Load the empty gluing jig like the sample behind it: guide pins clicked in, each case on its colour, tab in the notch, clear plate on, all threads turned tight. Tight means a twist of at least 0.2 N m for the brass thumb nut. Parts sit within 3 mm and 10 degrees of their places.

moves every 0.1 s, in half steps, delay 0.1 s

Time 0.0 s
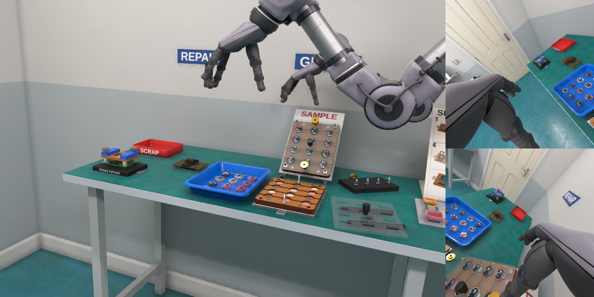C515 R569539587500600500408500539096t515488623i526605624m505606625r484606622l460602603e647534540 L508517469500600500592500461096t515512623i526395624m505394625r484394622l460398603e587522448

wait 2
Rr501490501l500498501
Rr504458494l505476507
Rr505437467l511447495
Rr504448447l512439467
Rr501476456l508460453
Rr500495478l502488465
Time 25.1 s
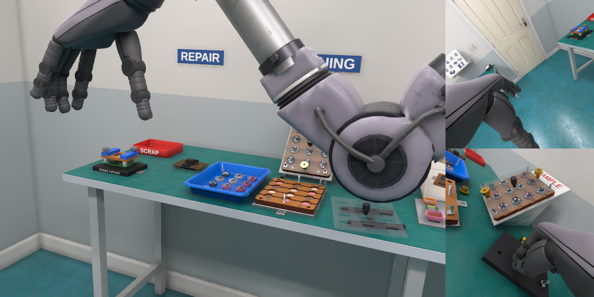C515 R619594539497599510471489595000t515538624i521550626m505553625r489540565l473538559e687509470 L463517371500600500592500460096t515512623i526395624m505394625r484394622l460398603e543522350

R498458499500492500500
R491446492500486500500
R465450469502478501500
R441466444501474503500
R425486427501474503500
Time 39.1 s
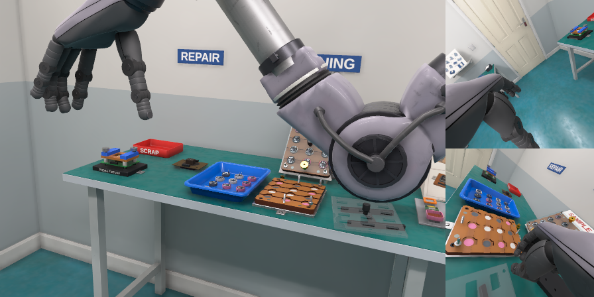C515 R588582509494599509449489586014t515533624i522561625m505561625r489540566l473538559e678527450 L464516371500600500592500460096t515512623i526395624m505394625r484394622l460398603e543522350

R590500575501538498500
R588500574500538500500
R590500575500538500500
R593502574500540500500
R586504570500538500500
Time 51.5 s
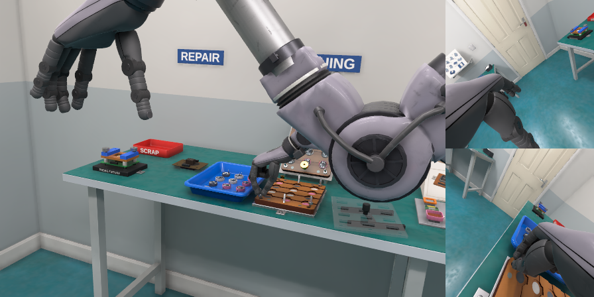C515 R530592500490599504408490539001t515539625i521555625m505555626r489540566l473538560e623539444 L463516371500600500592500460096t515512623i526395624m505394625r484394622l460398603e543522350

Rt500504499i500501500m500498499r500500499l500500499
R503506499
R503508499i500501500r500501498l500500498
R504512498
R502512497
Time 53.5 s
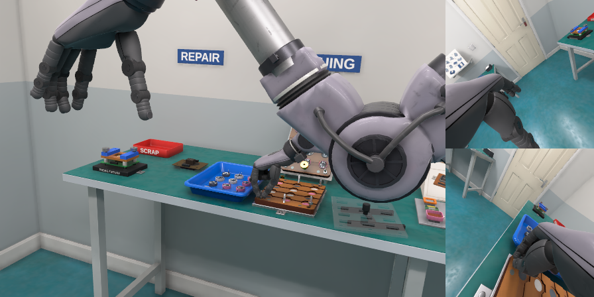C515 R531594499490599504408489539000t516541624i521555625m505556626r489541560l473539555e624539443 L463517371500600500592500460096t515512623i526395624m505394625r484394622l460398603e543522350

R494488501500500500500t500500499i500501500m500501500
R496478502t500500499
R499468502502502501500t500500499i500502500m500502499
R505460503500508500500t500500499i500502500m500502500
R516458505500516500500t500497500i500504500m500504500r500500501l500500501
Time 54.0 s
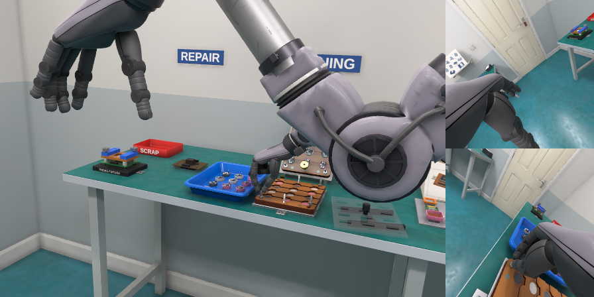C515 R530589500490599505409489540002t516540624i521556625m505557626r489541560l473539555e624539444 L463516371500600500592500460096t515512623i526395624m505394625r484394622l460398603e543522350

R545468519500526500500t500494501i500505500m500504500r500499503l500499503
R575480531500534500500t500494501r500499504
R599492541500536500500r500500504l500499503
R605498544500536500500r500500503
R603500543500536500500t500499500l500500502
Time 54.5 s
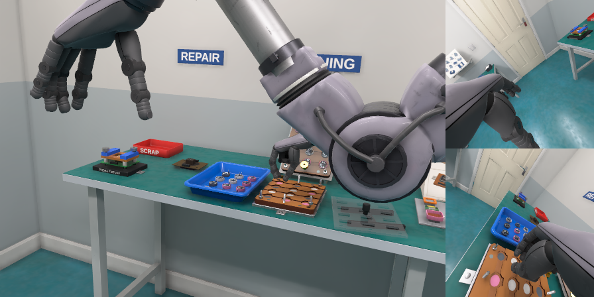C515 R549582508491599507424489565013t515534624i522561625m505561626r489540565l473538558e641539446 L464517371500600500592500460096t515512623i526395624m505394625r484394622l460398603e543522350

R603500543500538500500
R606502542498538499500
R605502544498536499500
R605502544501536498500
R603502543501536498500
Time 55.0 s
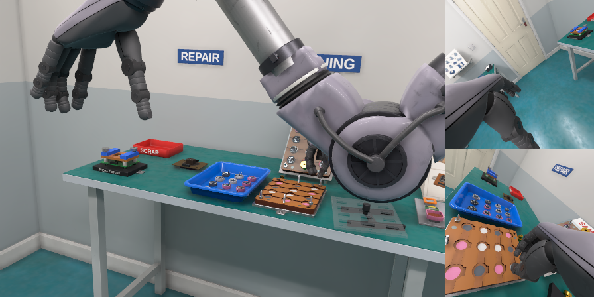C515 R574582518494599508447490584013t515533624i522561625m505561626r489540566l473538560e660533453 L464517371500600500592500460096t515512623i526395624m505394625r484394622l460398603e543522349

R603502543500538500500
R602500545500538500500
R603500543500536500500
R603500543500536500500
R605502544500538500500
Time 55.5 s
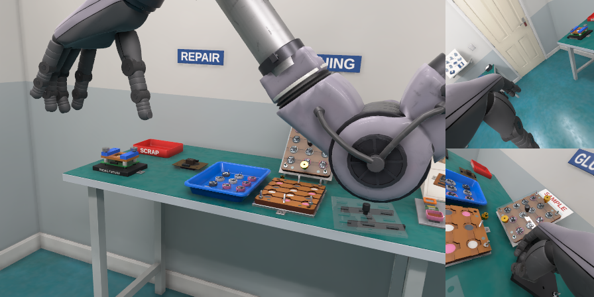C515 R601582529497599510477489597013t515533624i522561625m505561626r489540566l473538560e679519464 L463517371500600500592500460096t515512623i526395624m505394625r484394622l460398603e543522350

R605502544501538498500
R605500544501538498500
R603500543498536499500
R595502540500536500500
R582506535500532500500
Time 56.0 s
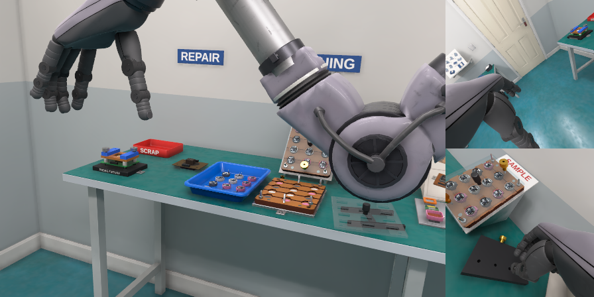C515 R631583541501599511513489599013t515533624i522561625m505561626r489540566l473538560e690494481 L464517371500600500592500460096t515512623i526395624m505394625r484394622l460398603e543522350

R554516522500522500500
R530522512
R512518503
hold
hold
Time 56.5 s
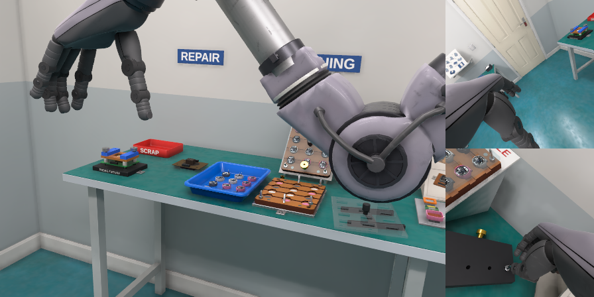C515 R639586544502599510522490597013t515533624i522561625m505561626r489540566l473538560e691494480 L463517370500600500592500460096t515512623i526395624m505394625r484394622l460398603e543522350

hold
hold
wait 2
R498512499
R497524498
R498530496
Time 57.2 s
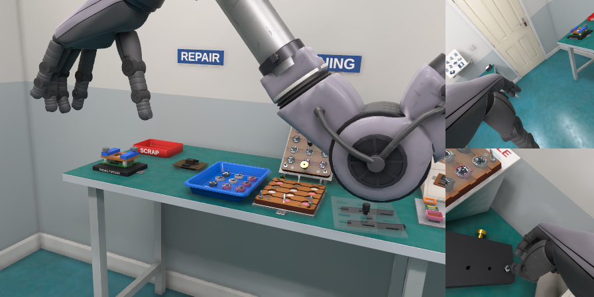C515 R639588545502599510522489597013t515533624i522561625m505561626r489540566l473538560e690499477 L464517371500600500592500460096t515512623i526395624m505394625r484394622l460398603e543522350

R499526497t500501500i500499500m500498500
R500524500t500504500i500496500m500495500
R500520500m500494500
Rt500504500i500496500m500494500
R500502500t500504500i500495500m500494500
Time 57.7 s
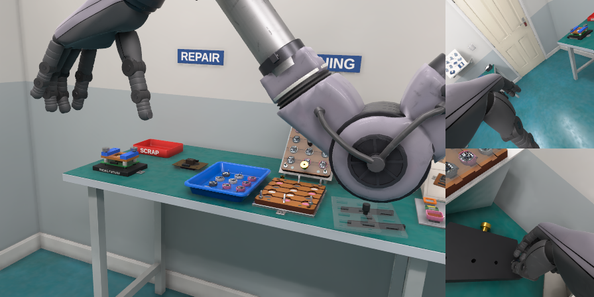C515 R638594544502599510522490597007t515536624i521559625m505557626r489540566l473538560e688506473 L463517371500600500592500460096t515512623i526395624m505394625r484394622l460398603e543522350

Rt500504500m500495500
Rt500504500i500495500
Rt500501500i500499500m500498499
Rt500501499r500500499l500500499
R500490500l500500498
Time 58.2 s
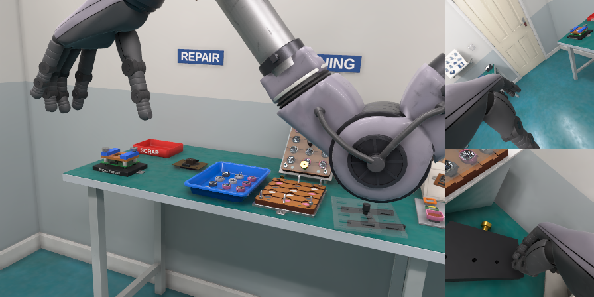C515 R638594544502599510522489597000t515539625i521554626m505551626r489540566l473538560e688506472 L463517371500600500592500460096t515512623i526395624m505394625r484394622l460398603e543522350

R500476500r500500498
R496456502t500503499i500498499
R486446500501498498500m500498500
R452452498501494498500
R418468496500494500500t500502500i500499500
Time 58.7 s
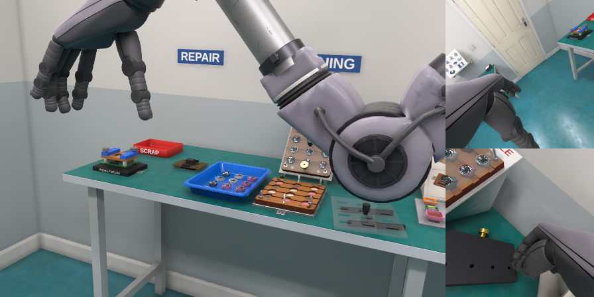C515 R637586544502599511522489597000t515539624i521554625m505551626r489540564l473538558e690497479 L464517371500600500592500460096t515512623i526395624m505394625r484394622l460398603e543522350

R394484495500494500500
R390494495503494499500m500499499
R388500494503494499500
R388500494502494501500
R387500496502494501500
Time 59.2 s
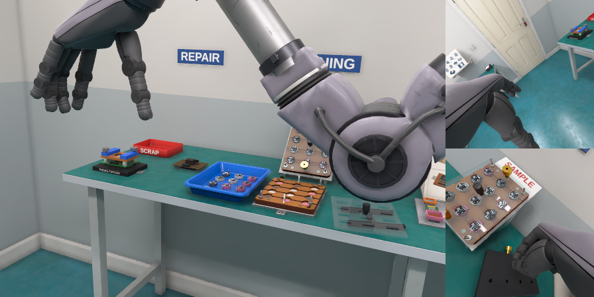C515 R612582543502599512516488598000t515539625i521554625m505551626r489540564l473538558e676516472 L464517371500600500592500460096t515512623i526395624m505394625r484394622l460398603e543522350

R391500498503494499500
R389500497503494499500
R390500495
R390500495502496501500
R390500495503494499500
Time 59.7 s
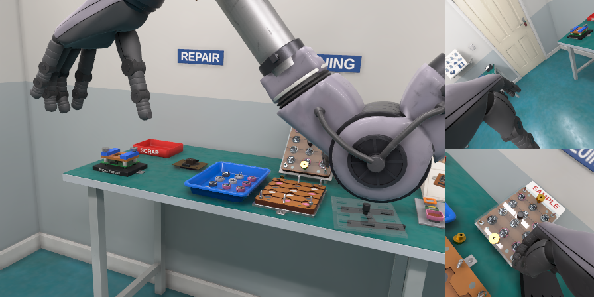C515 R583582542502599513512487598000t515539625i521554625m505551626r489540564l473538558e647532463 L463517371500600500592500460096t515512623i526395624m505394625r484394622l460398603e543522350

R392500496503494499500
R394500495502494501500
R402504495502494501500
R419510497
R447520498502498501500
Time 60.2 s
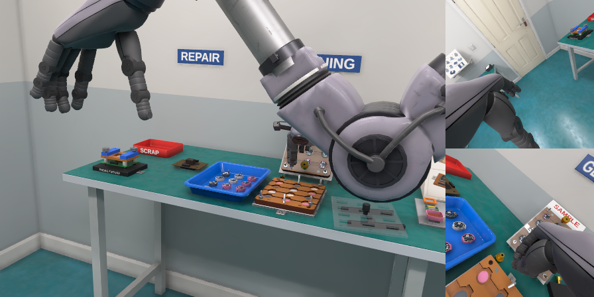C515 R555582541501599515507485599000t515539625i521554625m505551626r489540564l473538558e618533459 L463517371500600500592500460096t515512623i526395624m505394625r484394622l460398603e543522350

R471526498502498501500
R488530500
R496528500
R500516500
hold
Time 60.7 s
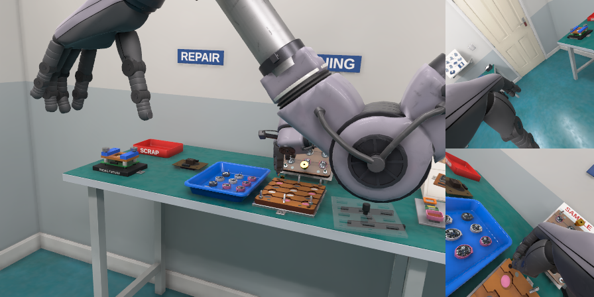C515 R547588541501599516505484599000t515539625i521554625m505551626r489540564l473538558e608531458 L463517371500600500592500460096t515512623i526395624m505394625r484394622l460398603e543522350

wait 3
R500500500
hold
hold
R496504502497500493500
R495508504497500486500
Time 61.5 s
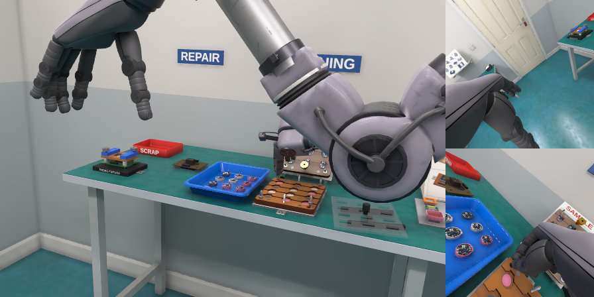C515 R547589541501599516505484599000t515539625i521554625m505551626r489540564l473538558e608531458 L463517371500600500592500460096t515512623i526395624m505394625r484394622l460398603e543522350

R494504501
R498502499
hold
hold
R501502503
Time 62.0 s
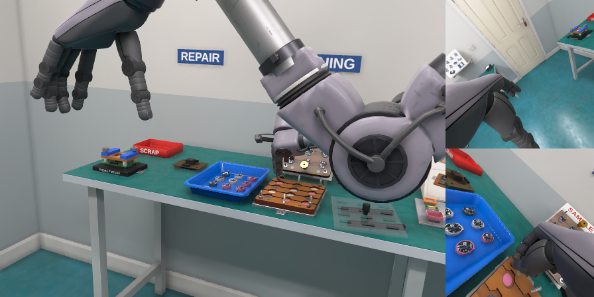C515 R547590541507599514504485599000t515539625i521554625m505551626r489540564l473538558e604529459 L464517371500600500592500460096t515512623i526395624m505394625r484394622l460398603e543522350

R502506504
R503508502
R503510499
R502512497
R501514494
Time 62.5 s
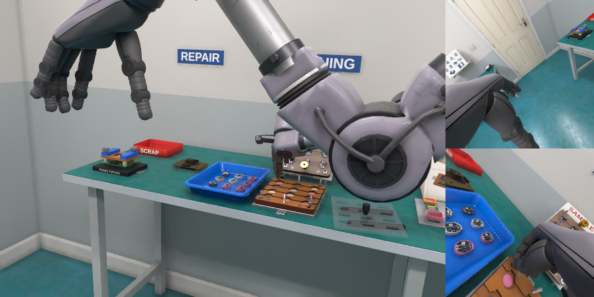C515 R547591542507599515504485599000t515539624i521554625m505550625r489540564l473538558e604529459 L463517371500600500592500460096t515512623i526395624m505394625r484394622l460398603e543522350

R501514494498500499500
hold
hold
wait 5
R502518489t501505498i500498499r500501499l500500499
R504522486t501506498r500501498l500501498
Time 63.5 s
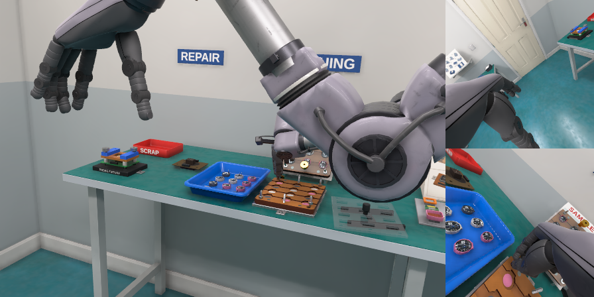C515 R547592542507599515504485599000t515539625i521553625m505550624r489540564l473538558e604529459 L464517371500600500592500460096t515512623i526395624m505394625r484394622l460398603e543522350

Rt500505498m500498500r500501498
Rr500500498l500501498
Rm500500501r500500498
hold
R503516492
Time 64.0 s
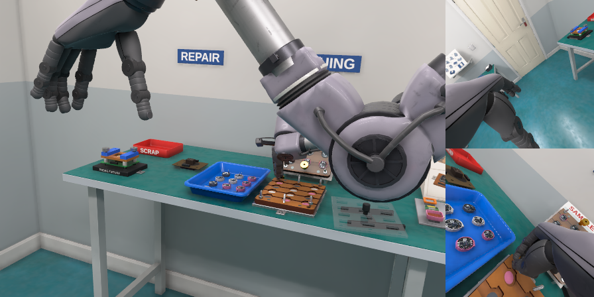C515 R547593541507599515504485599000t516539624i521552625m505548623r489541560l473539555e604529458 L463517371500600500592500460096t515512623i526395624m505394625r484394622l460398603e543522350

R503520492
R504524490
R505528489
R506530487
R506528487
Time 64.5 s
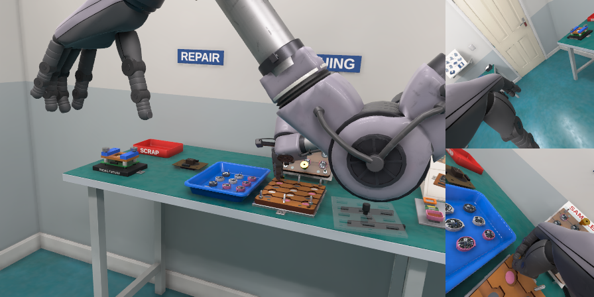C515 R547593541507599515504484599000t516539624i521552625m505546622r488541560l473539555e604529458 L463517371500600500592500460096t515512623i526395624m505394625r484394622l460398603e543522350

hold
hold
R508534486
R511538486
hold
R514536485
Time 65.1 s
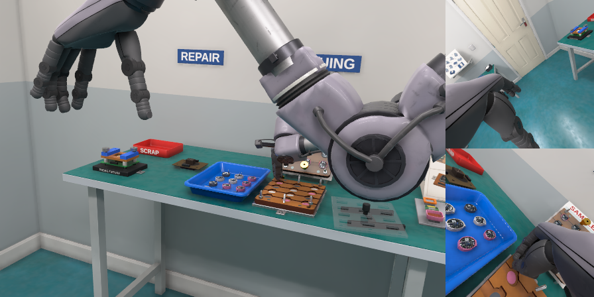C515 R547594541507599516504484599000t515539624i521552624m505545621r488541560l473539555e604529458 L463516371500600500592500460096t515512623i526395624m505394625r484394622l460398603e543522350

hold
hold
R515542483
R518546483
R518546483
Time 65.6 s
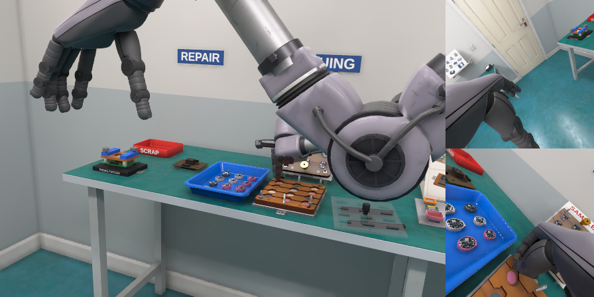C515 R547594541506598516504484599000t515539624i521552624m505544620r488541560l473539555e604529458 L463516371500600500592500460096t515512623i526395624m505394625r484394622l460398603e543522350

hold
hold
R516538486
R512530489
R510522492
R508514495
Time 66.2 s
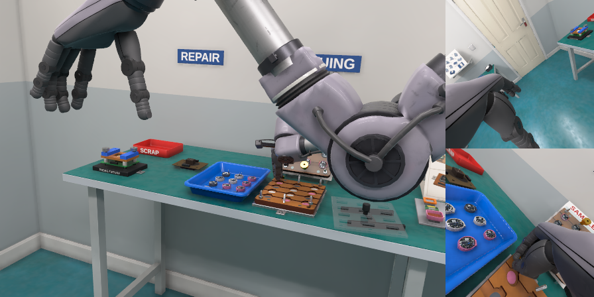C515 R547594541506599516504484599000t515539624i521552624m505544621r488541560l473539555e604529458 L463517371500600500592500460096t515512623i526395624m505394625r484394622l460398603e543522350

R506506499
R503500502l500500499
R502498504t500503499i500501500m500506503r500500501l500499500
R502498504t500497500i500505500m500512503r500499504l500499503
R501496503t499494500i501508500m500515503r500499506l500499505
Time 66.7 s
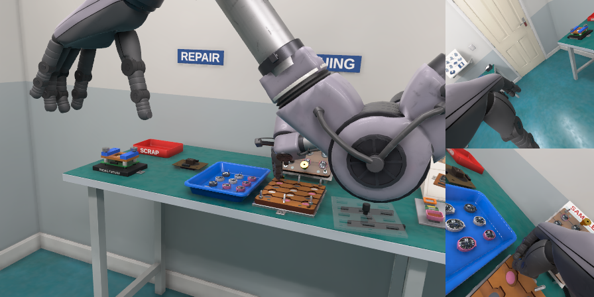C515 R547593541507599514504486599000t516539624i521553625m505545622r488541560l473539554e604529459 L463516371500600500592500460096t515512623i526395624m505394625r484394622l460398603e543522350

R501494503t499493501m500515504
R499484502i500505501m500514504
R499476502m500513504
R499480502m500508502
hold
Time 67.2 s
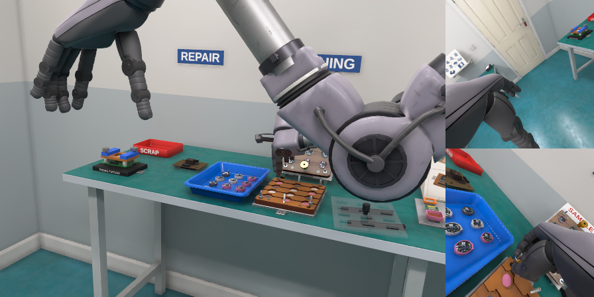C515 R547589542507599514504486599015t515533625i522563626m505563626r489540566l473538559e604529459 L463516371500600500592500460096t515512623i526395624m505394625r484394622l460398603e543522350

Ri500499499m500501500
Ri500499499m500499500
Ri500499499m500497499
Rm500496499
Rm500496499
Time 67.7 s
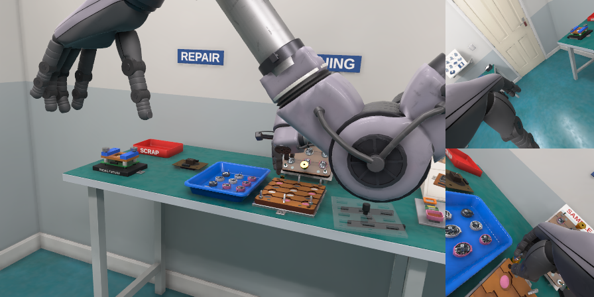C515 R547588542507599514504486599017t515532625i522562625m505566627r489540566l473538559e605529459 L463516371500600500592500460096t515512623i526395624m505394625r484394622l460398603e543522350

Rm500496499
hold
Ri500500501m500497499
hold
hold
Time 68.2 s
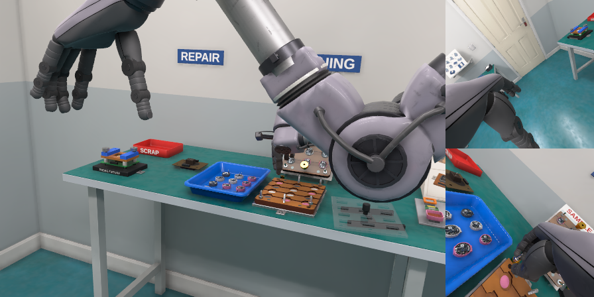C515 R547588542507599514504486599014t515532625i522561625m505562625r489540566l473538559e605529459 L463517371500600500592500460096t515512623i526395624m505394625r484394622l460398603e543522350

hold
Rm500499500
hold
hold
hold
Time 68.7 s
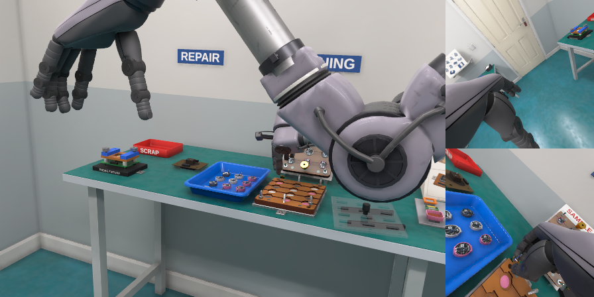C515 R547588542507599514504486599013t515532625i522561626m505560625r489540566l473538559e605529459 L463517371500600500592500460096t515512623i526395624m505394625r484394622l460398603e543522350

hold
hold
Rm500501500
hold
hold
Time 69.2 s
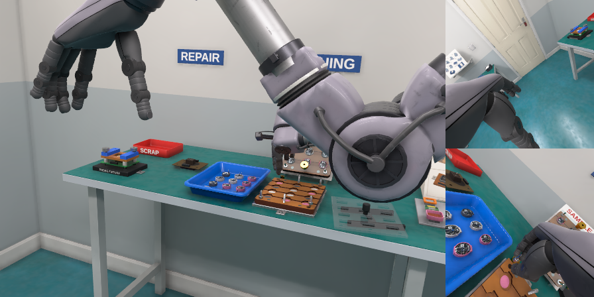C515 R547589542507599514504486599013t515532625i522561626m505560625r489540566l473538559e605529459 L463517371500600500592500460096t515512623i526395624m505394625r484394622l460398603e543522350

R500504496504500500500i500500499
R501506491508500503500m500501500
R500508488511500502500
R499506490511500502500
R497506489511500502500m500501501
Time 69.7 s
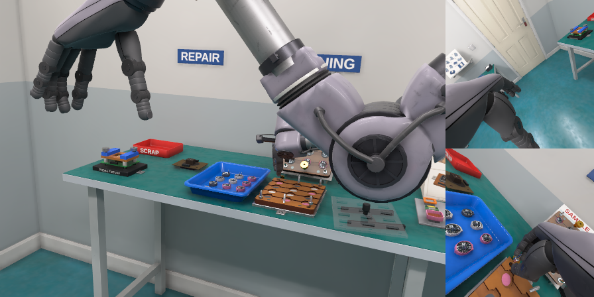C515 R547590540506598520504480598014t515532625i522562625m505561625r489540566l473538559e606531457 L464517371500600500592500460096t515512623i526395624m505394625r484394622l460398603e543522350

R499508490510500504500
R501506494
hold
Ri500500501
Rm500499500
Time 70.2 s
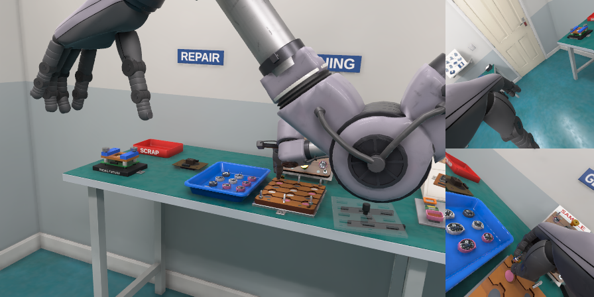C515 R547591539505597525505475597014t515532625i522562625m505562626r489540566l473538559e607532455 L464517371500600500592500460096t515512623i526395624m505394625r484394622l460398603e543522350

hold
Ri500499500
Rm500499499
hold
hold
